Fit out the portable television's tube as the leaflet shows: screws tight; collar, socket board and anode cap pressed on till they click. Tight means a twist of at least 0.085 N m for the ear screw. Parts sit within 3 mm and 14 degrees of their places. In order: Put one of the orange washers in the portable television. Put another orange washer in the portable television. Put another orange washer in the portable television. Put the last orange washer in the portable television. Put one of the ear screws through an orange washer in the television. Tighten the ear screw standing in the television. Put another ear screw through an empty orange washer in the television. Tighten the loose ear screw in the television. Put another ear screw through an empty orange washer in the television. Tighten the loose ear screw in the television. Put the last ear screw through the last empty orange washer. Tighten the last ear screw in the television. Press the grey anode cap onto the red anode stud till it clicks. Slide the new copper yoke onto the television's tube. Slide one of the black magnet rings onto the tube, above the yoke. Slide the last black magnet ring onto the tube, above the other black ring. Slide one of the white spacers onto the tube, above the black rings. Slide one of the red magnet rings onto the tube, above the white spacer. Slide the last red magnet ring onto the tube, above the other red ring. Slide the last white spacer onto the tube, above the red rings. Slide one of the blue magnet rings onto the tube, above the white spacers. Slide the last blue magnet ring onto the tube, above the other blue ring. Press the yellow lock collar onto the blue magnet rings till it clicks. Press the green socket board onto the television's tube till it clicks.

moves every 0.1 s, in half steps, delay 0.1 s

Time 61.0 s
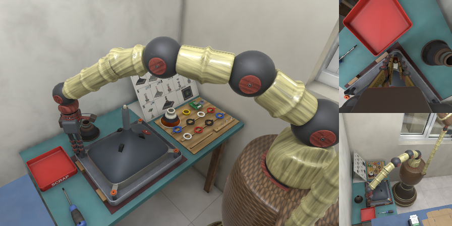C539 R413691422500600500468500595015e501567395

R502496504502376501500
R502496504502374501500
R501494503501374498500
R501494503501376498500
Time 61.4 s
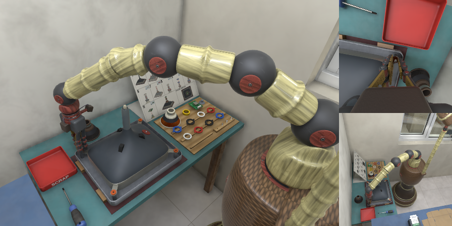C539 R413691423500600500406500535015e501568395

R499496502502376501500
R499496502501376503500
R497494501502374501500
R497492501500382500485
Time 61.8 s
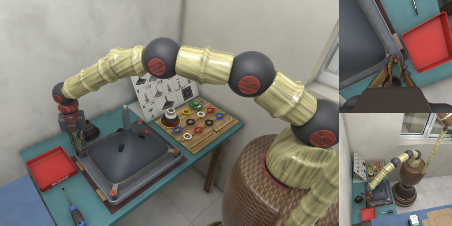C539 R412691423500600500420500441015e500569395

R498494499500424500500
hold
hold
R504494498500500500500
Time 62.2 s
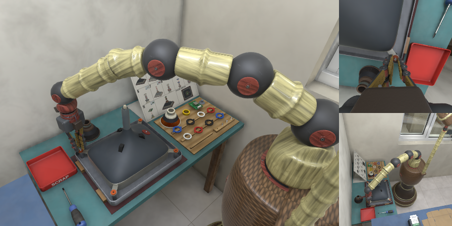C539 R411691423500600500444500417009e500570395

hold
hold
hold
hold
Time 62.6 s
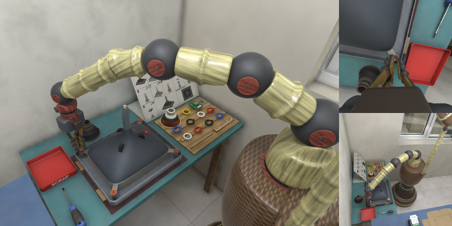C539 R411691423500600500444500417008e500569395

hold
R506494502499550502500
R508494503499598502500
R509494504500622500500
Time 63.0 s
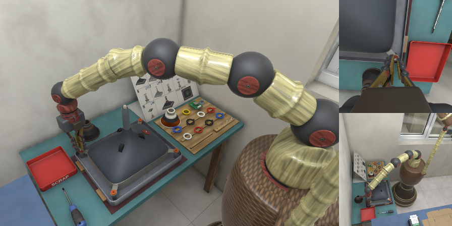C539 R412691424499600500414500449008e501569395

R511494502498624499500
R510494499498626499500
R511494498498626499500
R509494497498624499500
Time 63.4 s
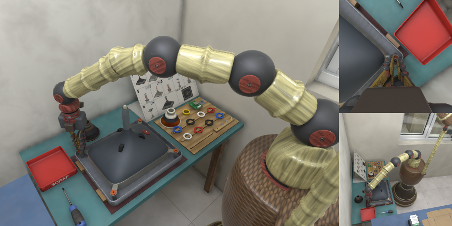C539 R413691424500600501403500524008e501568395

R511494495497624501500
R509494494497624501500
R507494493497626501500
R506494492498626499500
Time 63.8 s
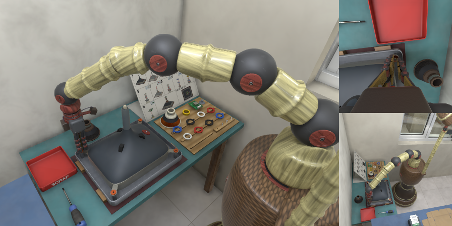C539 R414691423500600501467499595008e501566395

R504494491497624501500
R503494492497624501500
R500494493497624501500
R500494493497624501500
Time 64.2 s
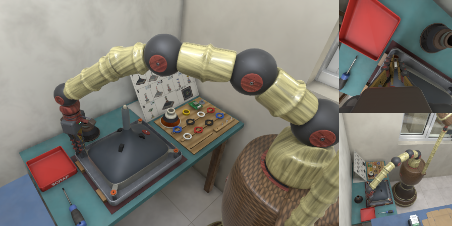C539 R414691421500600501543499591008e501566394

R499494494497624501500
R496494495499626502500
R495494497499626502500
R497494498499624502500
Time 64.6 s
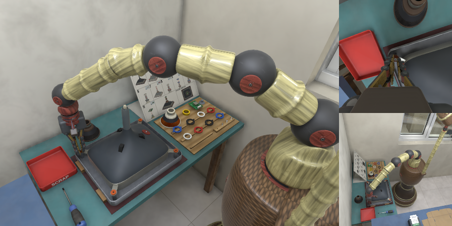C539 R413691420501600500599499513008e501567394

R496494499499624502500
R496494502499624502500
R498494503499624502500
R498494503499626502500
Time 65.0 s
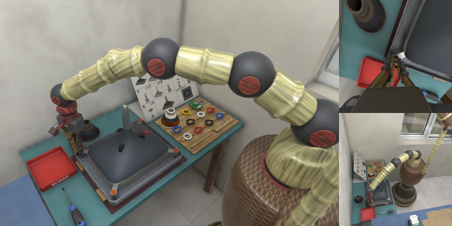C539 R412691421500600500580500441008e500569394

R499494504500626500500
R501494506500624500500
R503494507500616500510
R504494505500576500507
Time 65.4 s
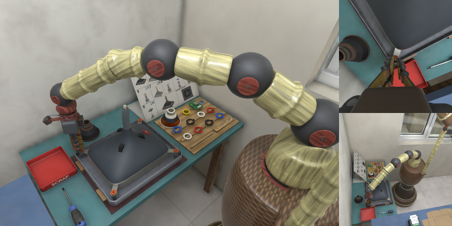C539 R411691422500600500507500400008e500570395

hold
R504494501500506500500
hold
hold
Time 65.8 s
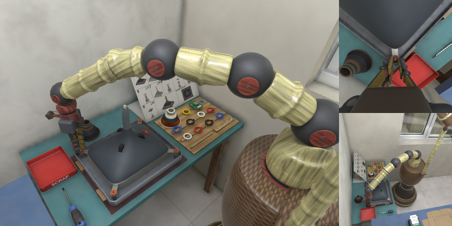C539 R411691422500600500492500400015e500570395

R503498499500490500500
R502496497500450500500
R504494493500406500500
R506494492502380501500
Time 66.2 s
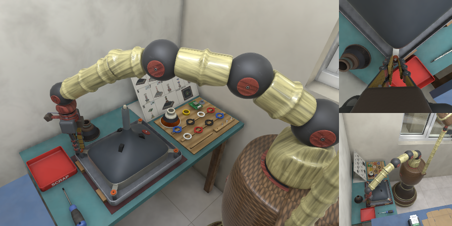C539 R411691422500600500525500403015e500570394

R507494493502376501500
R508496496500376500500
R507496497500374500500
R508496498500374500500
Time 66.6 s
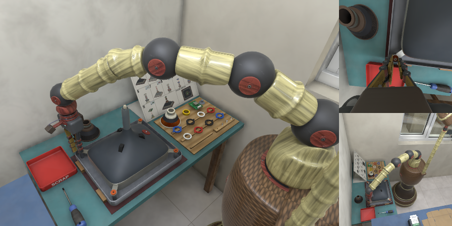C539 R412691421500600500591500458015e500568394

R511494498500376500500
R512494501500376500500
R512496501500376500500
R509496504500374500500
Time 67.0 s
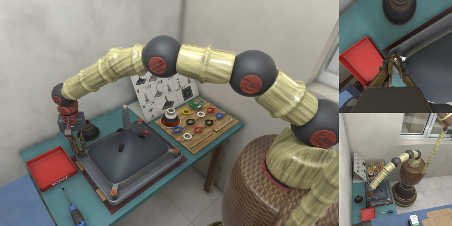C539 R414690421500600500584500554015e501567394

R509496504502374501500
R508496506502376501500
R506496506502376501500
R503496507500376500500
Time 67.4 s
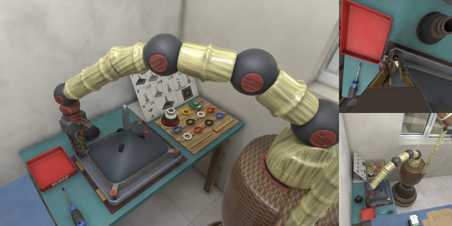C539 R414691421500600500523500597015e501566394

R502496508500376500500
R502496508502376501500
R500494507502374501500
R499494504502374501500
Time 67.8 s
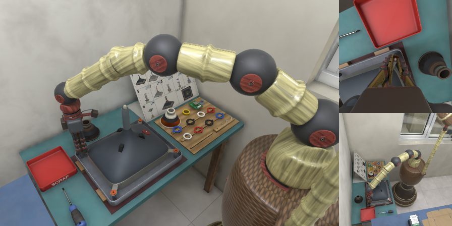C539 R414691423500600500439500579015e501567395

R498496503502376501500
R498498503502376501500
R496496502500376500500
R497496501500374500500
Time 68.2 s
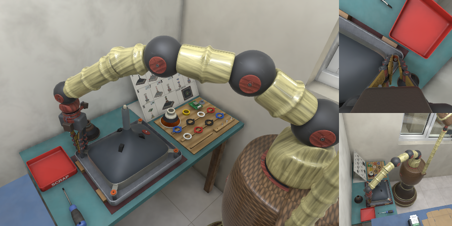C539 R412691424500600499400500492015e501568396

R497496498502374501500
R498496496502376501500
R498496496502384501485
R499498497502424501500
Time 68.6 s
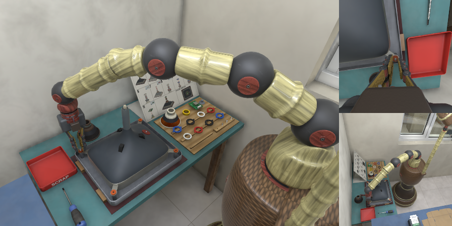C539 R412691423500600500433500426015e500570395

R501496498
hold
hold
hold
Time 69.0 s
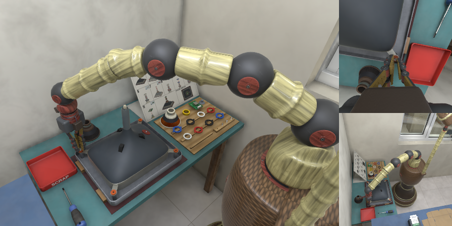C539 R411691423500600500444500417008e500569395

hold
hold
hold
hold
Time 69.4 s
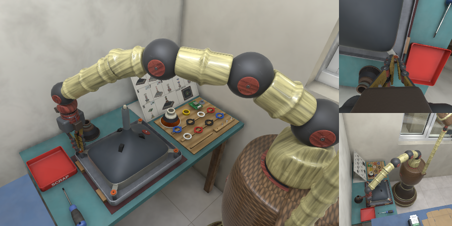C539 R411691423500600500443500418008e500569395

hold
hold
R504492498
hold
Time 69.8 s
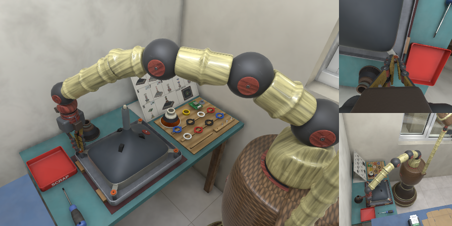C539 R411691423500600501443500418008e500569395

hold
R506492502498548499500
R508492503497598501500
R511492502497622501500
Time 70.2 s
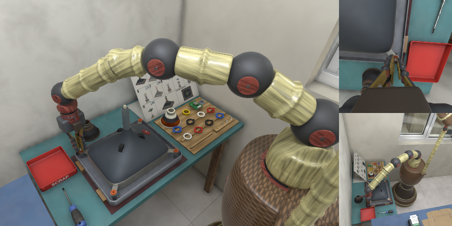C539 R412691423500600500420500440008e500569395

R512492501500624500500
R510492499498626499500
R511492498498626499500
R511492495498624499500
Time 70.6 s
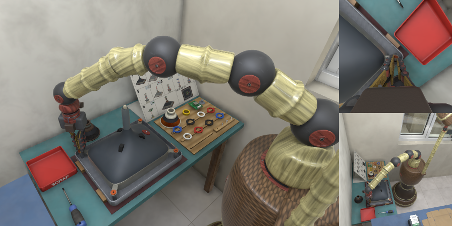C539 R413691424500600501403500524008e501567395

R511492495497624501500
R509492494497624501500
R507492493497626501500
R506492492498626499500
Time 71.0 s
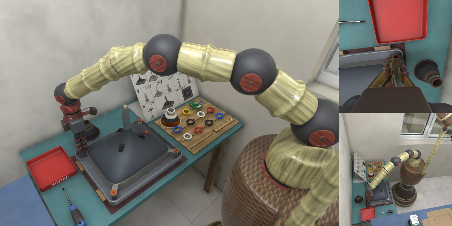C539 R414691423500600501457499590008e501566395

R504492491497624501500
R504492491497624501500
R501492491497624501500
R500492493497626501500
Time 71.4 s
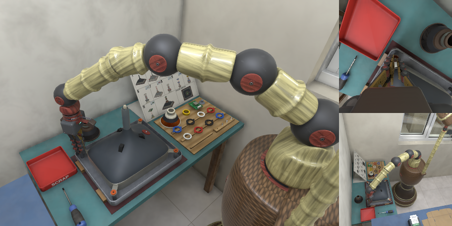C539 R414691421500600501542499591008e501566394

R498492492497626501500
R497492493497624501500
R496492495499624502500
R497492498499624502500
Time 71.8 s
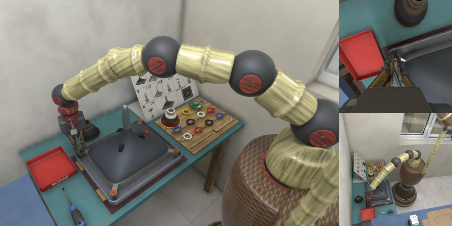C539 R413691421501600500597499525008e501567394

R497492498499626502500
R497492501499626502500
R497492501499624502500
R498492503499624502500
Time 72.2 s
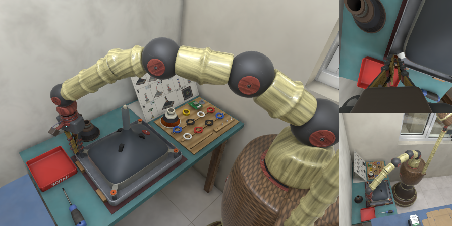C539 R412691421500600500580500441008e500568394

R499492504500626500500
R501492506500626500500
R502492504499618502510
R503492502499576502507
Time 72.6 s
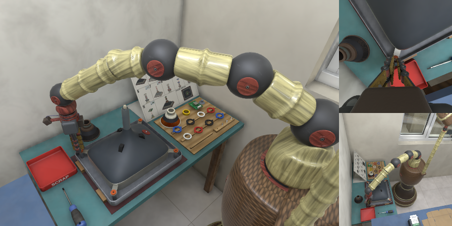C539 R411691422500600500506500400008e500569394

R504492501500530500500
hold
R504492498500500500500
hold
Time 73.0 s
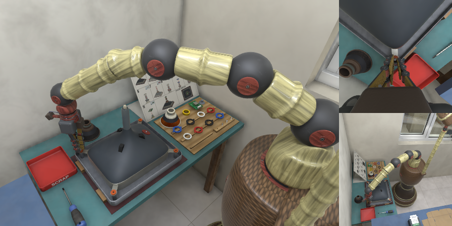C539 R411691422500600500493500400014e500569394

R504494501500492500500
R503496499500450500500
R503498495500406500500
R504496493500380500500
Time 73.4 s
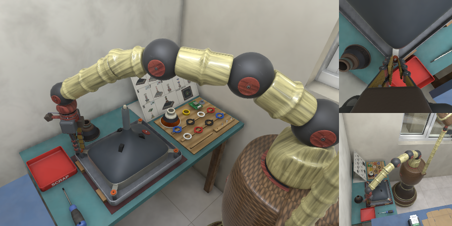C539 R411691422500600500525500403015e500569394

R507496493502376501500
R509494494502374501500
R509494494500374500500
R509496497500376500500
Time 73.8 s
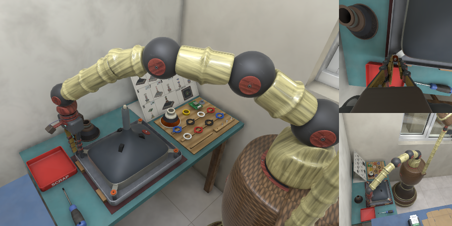C539 R412690420500600500595500469015e500568394

R510498499500376500500
R511496502502376501500
R511496502502376501500
R511496502500376500500
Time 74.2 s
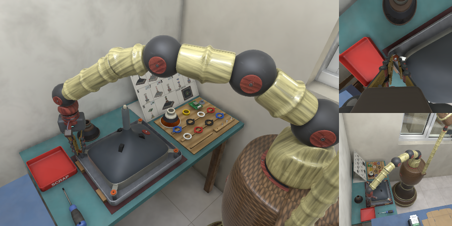C539 R414691420500600500585500553015e501566394

R507494504500374500500
R506494506502374501500
R506496506502376501500
R506496506502376501500
